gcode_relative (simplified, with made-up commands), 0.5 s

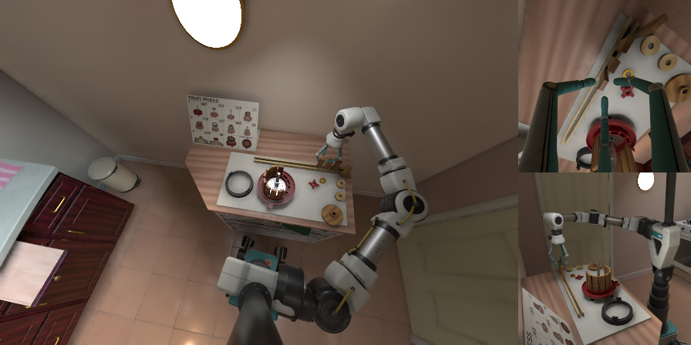R 664 -187 145, 0 0 -100, -99 -11 0, 40, tips 0 -27 200, 23 14 199, -22 13 200. Base. Camera 105 10 944, 43 13 -90, 28 -96 0

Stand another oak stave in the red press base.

G91 G1 X0.2 Y0.4 Z-13.6 A0.3 B-0.4 C0.1 S9.9
M100 (thumb) 0.0 15.1 -0.7
M100 (index) -11.6 -7.3 0.6
M100 (middle) 12.2 -7.4 0.2
